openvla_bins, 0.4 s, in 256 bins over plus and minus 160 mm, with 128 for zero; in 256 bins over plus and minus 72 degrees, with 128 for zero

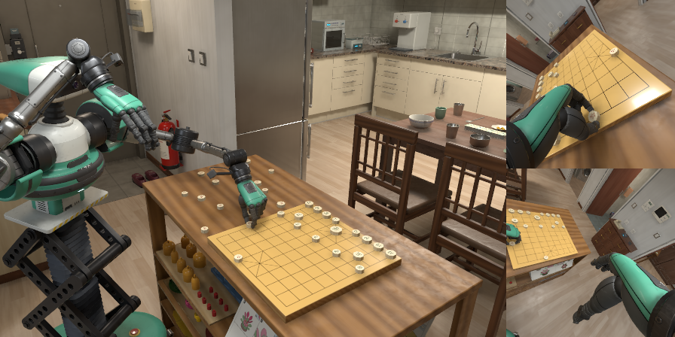R -282 -68 979, 2 92 40, 93 13 -34, 96, tips 15 -12 123, 21 106 124, 4 106 125, -13 107 122, -28 104 102. L -10 179 1370, 2 92 39, -56 -32 77, 10, tips 15 -29 124, 15 -63 125, 7 -45 63, -10 -42 56, -22 -42 51. Base. Camera 751, -2 -92 -40

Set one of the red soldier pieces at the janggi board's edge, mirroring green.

128 128 128 128 128 128 255 128 128 128 128 128 128 128 128 128 128 128 128 128 128 128 128 131 129 128 128 128 0 128 130 129 128 127 129 128 128 128 128 128 128 128 128 128 128 128 128
